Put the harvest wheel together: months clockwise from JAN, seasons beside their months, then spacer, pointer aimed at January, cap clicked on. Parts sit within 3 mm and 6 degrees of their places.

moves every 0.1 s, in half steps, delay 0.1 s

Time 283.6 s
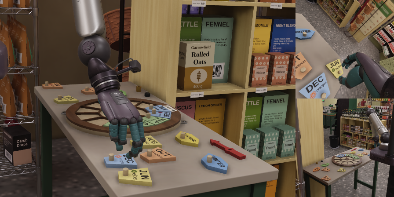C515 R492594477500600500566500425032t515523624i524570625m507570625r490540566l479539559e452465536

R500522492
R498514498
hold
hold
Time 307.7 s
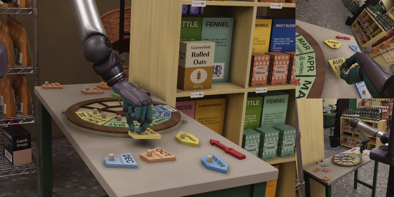C515 R496595530501600500596499472005t515535624i525554626m506555625r490540561l479539555e438485592

R451464577504404496500
R449484583506398496500e502504500
R447494585506396496500r500501498l500501499e510512498
R447498585508394498500e516516496
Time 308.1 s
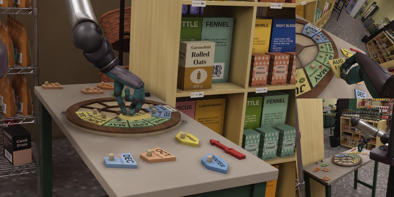C515 R488588544502600503596498528004t515535624i525554626m506555625r490539559l479539553e435481593

R447500585508394500500e516514496
R447500585508394500500i497492497r499501499l500501499e512516500
R447500585508394502500e506516504
R447500585508394504500e498518512
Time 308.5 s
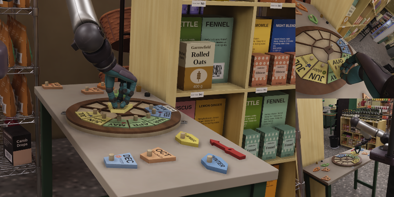C515 R481588556500600506569496572004t515535624i525554626m506555625r490540557l479540552e436483592

R449500587508394504500r500502499l500501499e492520516
R449500587508392504500e484522524
R449502587506392506500
R449506587504394506500
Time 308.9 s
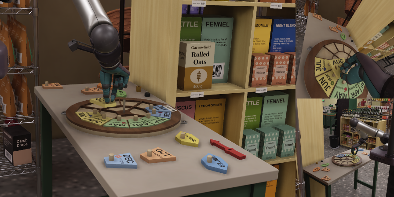C515 R472588571495600508517493598004t515535624i524554626m506554625r490542556l478542551e434485595

R449512585504396506500
R453520577504406506500e470538536
R461528564502422506500
R473532546502444504500
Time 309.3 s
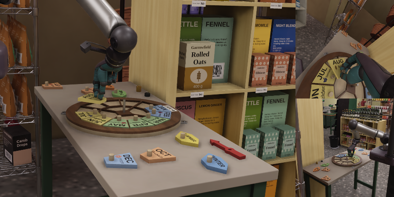C515 R464589585488599504459491591004t515535624i524554626m506554625r490543556l478542551e429489601

R484532526502468502500
R492528510
R496518502
R500510498500498500500
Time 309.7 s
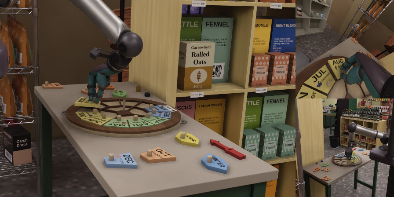C515 R460595591485599502438489578004t515535624i524554626m506554625r490543556l478542551e427495604

R500504498
hold
hold
hold
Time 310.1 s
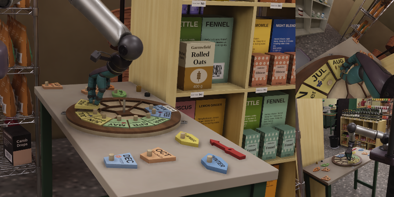C515 R461596591485599501437490577004t515535624i524554626m506554625r490543556l478542551e427496605

R500504498500498504500
R500510498500498506500
R500514498500498508500
R500514498
R502510498
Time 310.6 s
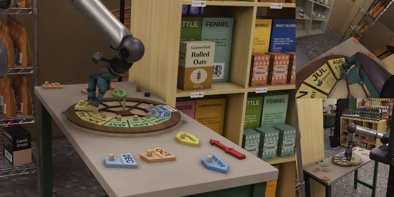C515 R461598591482598501437488577004t515535624i524554626m506554625r490543556l478542551e429498604

R504508498500500498500
R500506498498500490500
R494506498498500482500
R492504498498500482500
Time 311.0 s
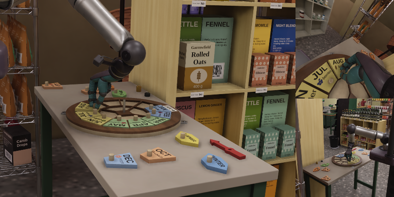C515 R461600591483598501437488577004t515535624i524554626m506555625r490543556l478542551e429499604

R494504498500500486500
R496502498500500492500
hold
hold
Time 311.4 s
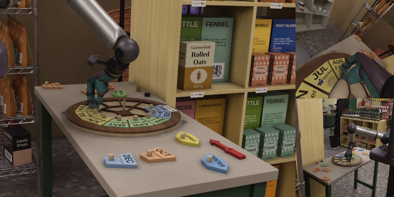C515 R460600591492600500436495577004t515535624i524554626m506555625r490543556l478542551e425497606

hold
Rt502509497i498493497m500496498
R498502498t501503499i499498499m500499499
Rt500499500i500501500m500501500
R498498498t500497500i500503500m500503500
R498490498t500495500i500505500m500505500
R498476500t500485500i499515499m500516500r500500503l500498504
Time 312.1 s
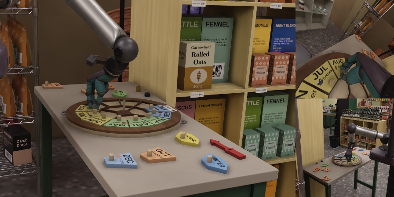C515 R460600591492600500436495577007t515534624i524556626m506556625r490543556l478542551e425497606

R490452512500510500500t500488500i499515499r500499504l500499503
R476434530500524498500t500494500i500510499m500509500r500498507l501498506e448444507
R455434563500548498500t500501500i500502500r500499504l501500503e412426513
R433446591500570498500m500499500r500501503l500500503e382420513
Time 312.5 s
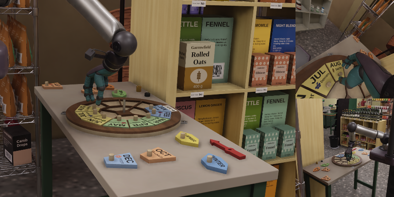C515 R459594593492600500440495580034t515522624i523571625m506571625r490541560l478540554e422492606

R417468615500586498500r500500502l500500502e354420512
R408482625500596496500r500500502e334426504
R404492629500600496500e318434494
R404496629498602496500r500499501l501500501e310440478
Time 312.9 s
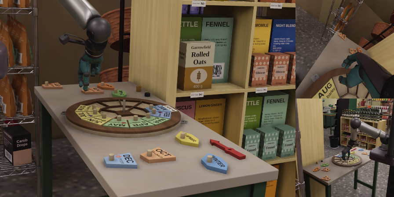C515 R446588613495600503486497599031t515524624i524570625m506570625r490541564l478540558e393476608

R404498631498602498500r500499501e312450462
R404498631498602498500r500499501e323462450
R402498631498604498500r500500501
R400498633498604498500
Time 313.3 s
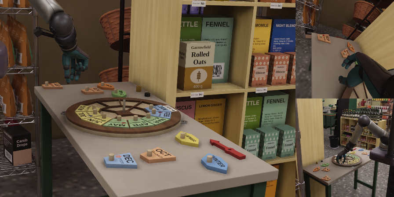C515 R433588632498600503535498594031t515524624i524570625m506570625r490540565l479540559e370470604

R400498635498604498500l500499501
R400502635498602498500
R400508635498602498500
R402520627496598500500
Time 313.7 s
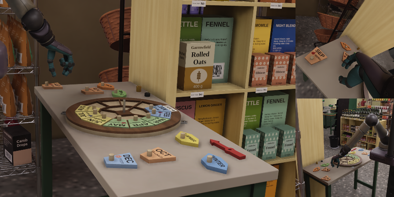C515 R418588655500600502581499559031t515524624i524570625m506570625r490540566l479539560e356467598

R413530607496584502500
R431538581496566502500
R459540549498542502500
R478536524498522500500
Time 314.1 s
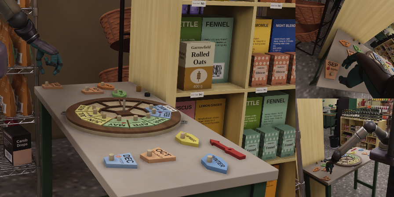C515 R403592674500600501599499513031t515524624i524570625m506570625r490540566l479539560e353481605

R494526508500510500500
R498516502
hold
hold
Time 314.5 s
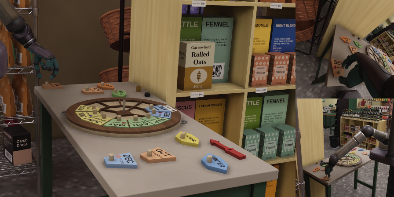C515 R400597677500600500600500503031t515524624i524570625m506570625r490540566l479539560e353488609

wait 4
R502498498
hold
hold
R500512496t500504500i500495500m500495500
R500524496
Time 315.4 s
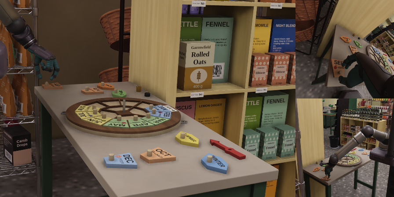C515 R401598677500600500600500503031t515524624i524570625m506570625r490540566l479539560e353489609

R500530496t500504500i500495500m500495500
R500528498t500504500i500495500m500495500
R500520498t500504500i500495500m500495500
R500514498t500504500i500495500m500495500
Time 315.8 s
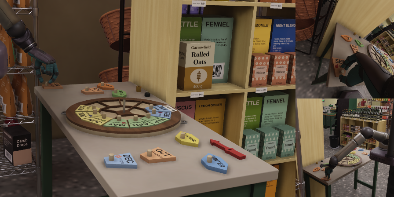C515 R401602677500600500600500503021t515528624i524564625m506564625r490540566l479539560e353491610

Rt500504500i500495500m500495500
Rt500504500i500495500m500495500
Rt500504500i500495500m500495500
Rt500499500i500499500m500495500
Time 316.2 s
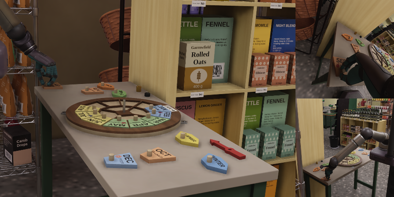C515 R401604677500600500600500503010t515533624i524558626m506558626r490540566l479539560e353493610

Rt500503499i500498499m500499499
Rt500507498i499496498m500498498r500500498l500501498
R500494498t501511497i499495498m500498498r500500497l501500497
R500484498t501508498i499497499l501500497
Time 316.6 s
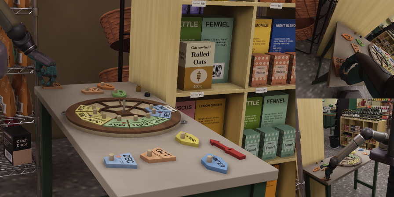C515 R401604677500600500600500503007t515534624i524556625m506556625r490540565l479539559e353493610

R508460490500494500500t501508498i499496499m500497499r500500497l501501497
R518432478500482500500r500500497l501500497
R541418451502462498500i499494498m500496498l500500498
R569420419504438496500t501508498m500495498r500500497l500500498
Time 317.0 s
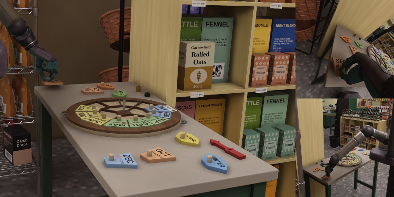C515 R403595675500600500599500511006t515535624i524556626m506556625r490540561l479539555e353484607

R593440393504418494500t501510497i499493498l500500498
R600464377504408494500r500501497l500501498
R602486371504404496500t501511497m499495498l500501498
R602496367506402498500e548488509
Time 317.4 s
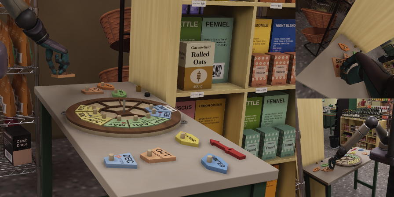C515 R418588660503600503586496550005t515535624i524556626m506555625r490541558l479540553e354471600

R604498367508400500500r499501498l500501499e596500533
R608496365510396500500e643514546
R612496365510394500500e681532552
R612498363510394502500i498493497r500502499l500501499e707550543
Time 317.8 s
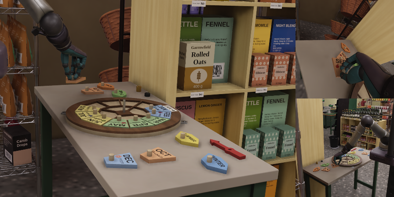C515 R438588636501600508538493592005t515536624i524556626m506555625r490542556l478541551e373471605

R614502361508394506500e722566527
R614508361508394508500e726584507
R610518365506400508500e710594489
R595526383506414508500e674594480
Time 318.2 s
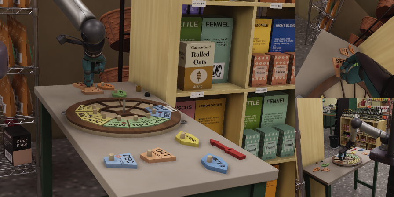C515 R454588617495599510487489599005t515536624i524556625m505555625r490543556l478542551e400479609

R573532409504434506500
R543534445502458504500
R522530472
R508522490
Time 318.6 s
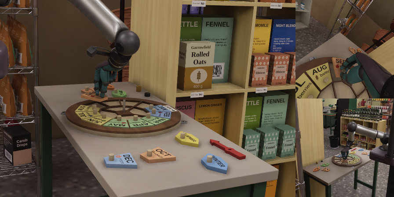C515 R465594603488599509454487588005t515536624i524556625m505555625r490543556l478542551e423493606

hold
R500506498
hold
hold
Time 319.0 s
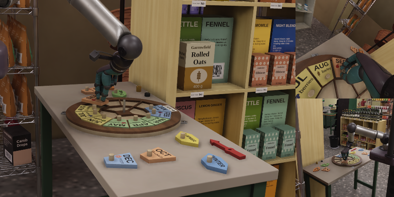C515 R465596603488599509452486587005t515536624i524556625m505555625r490543556l478542551e426495605

hold
R500504498498502506500
R502508500494502510500
R502514500
R502514498
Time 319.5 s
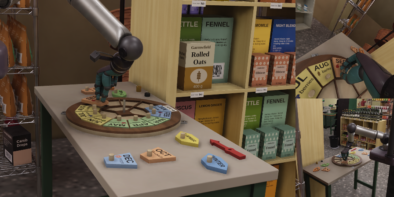C515 R465597603486599508453486587005t515536624i524556625m505555625r490543556l478542551e426496605

R502510496
R502508496
R500506498496500494500
R496506500492500486500
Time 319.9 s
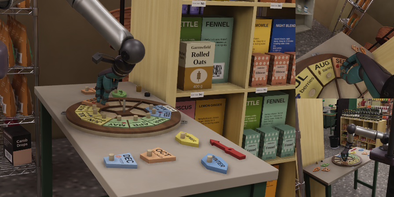C515 R466599602484598506454487588005t515536624i524556625m505555625r490543556l478542551e427499605

R494504500490500484500
R494502500492500488500
R498500500494500492500
hold
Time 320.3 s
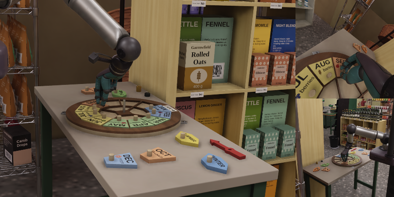C515 R465600603490600501453494588005t515536624i524556626m505555625r490543556l478542551e423498607

hold
hold
R500500498t501508498i498494498m500497499
R500502498t500503499i499498499m500499499
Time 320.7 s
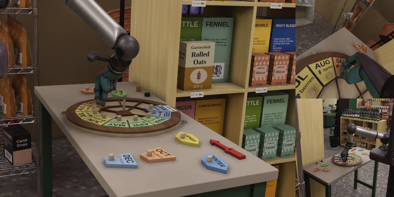C515 R465600603492600500453496588005t515536624i524556626m505555625r490543556l478542551e422497608

R500500498t500499500i500501500m500501500
R500498498t500497500i500503500m500503500
R498488498t500495500i500504500m500505500
R500476496500502500500t500486500i501514499m500516500r500498504l500498504
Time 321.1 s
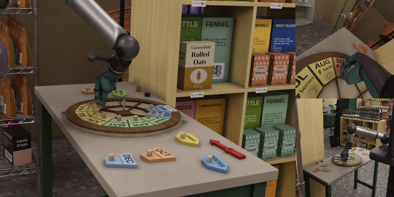C515 R465600603492600500453496588009t515534624i524559626m505557625r490543556l478542551e422497608

R504452484500512500500t500489500i500513499m500513500l500499503
R512434464500524500500t500493500i500508500r500498507l501498506e494456488
R525434432500548498500t500499500i499501500m501501500r500500504e508452478
R537446402500572498500r500500502l500500503e524458470
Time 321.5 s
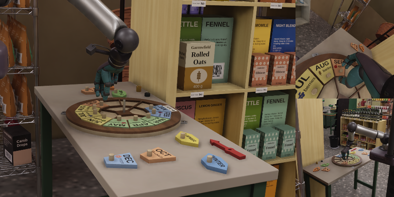C515 R466593600492600500460496592033t515523624i524571625m506571625r490541561l478540555e421493607

R549468379500590498500r500500502l500500502e542468463
R552484367500598498500r500500502l500500502e552480459
R554494361498602498500e554488459
R554498359498604496500r500500502e552492459
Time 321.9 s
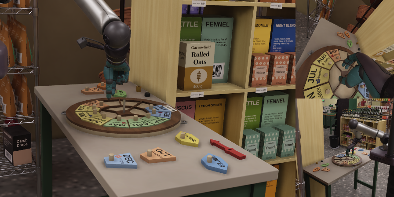C515 R474588581494600504508497600032t515523624i524570625m506570625r490541564l478540558e426487602

R554498359496604496500e548494461
R554498359496604498500r500499501l501499501e544496463
R554498359496604498500r500499501e540498466
R554500361496604498500e536502470
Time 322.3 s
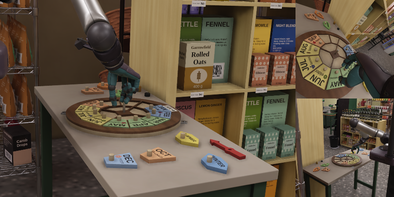C515 R484587559498600504562498578032t515523624i524570625m507570625r490541566l479539559e435486595

R554500361496604498500e532502472
R554500361496604500500e528504476
R554500361496604500500e526506478
R556502363496604500500e526506478
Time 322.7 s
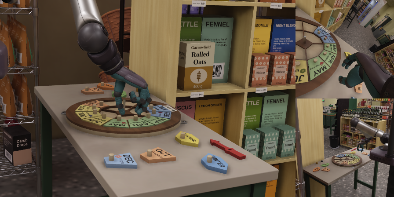C515 R493588536500600503595499530032t515523624i524570625m507570625r490540566l479539560e441486589

R556510363496602500500e532508472
R554520369496600502500e538510462
R547530385496586502500e540514462
R537536410496568500500
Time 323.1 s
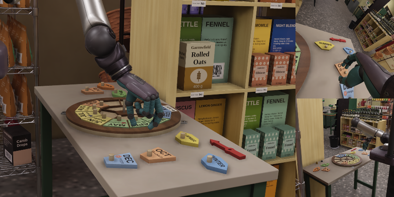C515 R501590514500600502596501473032t515523624i524570625m507570625r490540566l479539560e446487584

R525538444496544500500
R514536472
R506528490
hold
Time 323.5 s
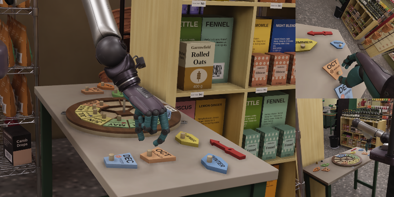C515 R505596504500600500587500450032t515523624i524570625m507570625r490540566l479539560e452490579

R500508500
hold
hold
R498500500
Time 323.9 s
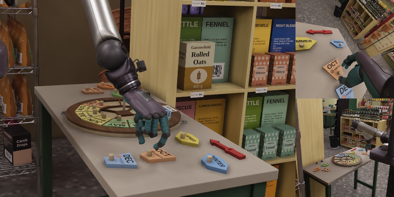C515 R506597504500600500586500450032t515523624i524570625m507570625r490540566l479539560e452492579

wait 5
R498500500
hold
hold
R498512500t500505500i500496500m500495500
R498526500
R498532500t500505500i500496500m500495500
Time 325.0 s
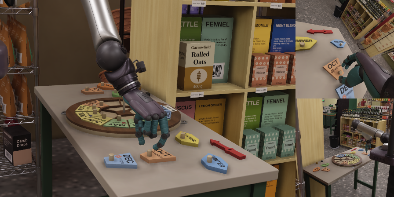C515 R506599505500600500586500450025t515527624i524567625m507566625r490540566l479539560e453494579

R498530498t500504500i500496500m500495500e506536508
R498520498t500504500i500496500m500495500
R498514498t500504500i500496500m500495500
Rt500504500i500496500m500495500
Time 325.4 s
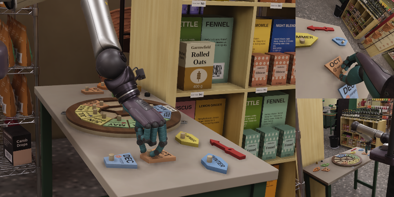C515 R505603505500600500587500450015t515532624i524563625m506560625r490540566l479539560e454498580

Rt500504500i500496500m500495500
Rt500504500i500496500m500495500
Rt500505500i500495500m500499500
Rt499500500i500495500
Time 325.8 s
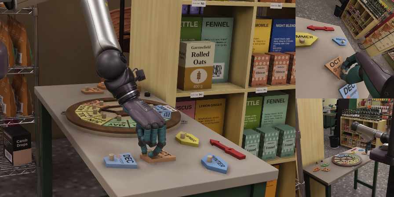C515 R506603504500600500587500450009t516534625i524558625m507557626r490540566l479539560e454499580

Ri500495500
R498496500t500506498i499499499m500496498
R498486500t501511497i499498498m499494497r500500498l500501498
R494462508500498500500t501513496i499497498m499493497r500500497l501500497
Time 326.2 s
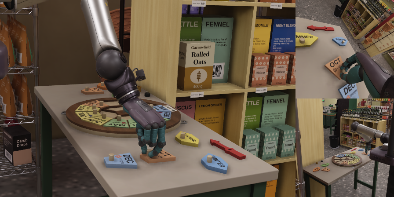C515 R505603505500600500587500450007t515535625i524556626m507557626r490540566l479539560e454499580

R490430522500492498500t501509497i499497499m499495498e470436508
R483412552502480498500i499496499r500500497l501500497e450422523
R471412588504466496500m500495498r500500497e429422545
R463430620504454496500t500509497i499495498m500494498l500500497e417438557
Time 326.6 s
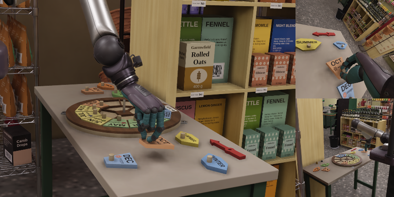C515 R504593510501600500590500455005t516536624i524557625m506556625r490540562l479539556e450490582

R456456641504446496500t500511497i499494498r500500497l500500498e415462565
R454480651506444496500l500500498e417480565
R454492653506442496500r500501497l500501498e421490561
R454498653506442498500t499511496m500494497e423492553
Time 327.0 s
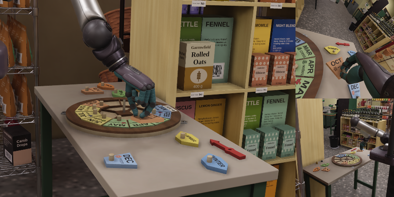C515 R497586533503600503599498484005t516536624i524557625m506556626r490540559l479539553e436482592

R454498653506442498500e423490547
R454498651508442498500r499501498l500501499e426490539
R454500651508442498500e430490533
R454500651508442500500e434488527
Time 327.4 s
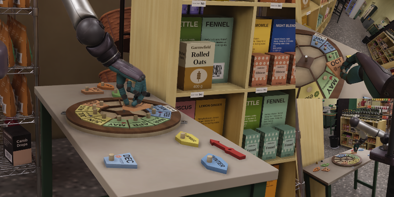C515 R489586561502600507598496520005t516536624i524557625m506556625r490541557l479541552e420480602

R454500653508442500500r500502499l500501499e436488523
R454498653508442500500e440490519
R454498653508442500500e446492515
R456498649508442502500e454494513
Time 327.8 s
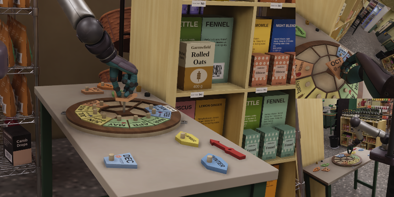C515 R483586583500599511588495547005t516536624i524557625m506556625r490543556l478542551e412479605

R458500643508444502500e462498510
R465506618506454502500e474506510
R473516586504466502500
R483526550502480502500
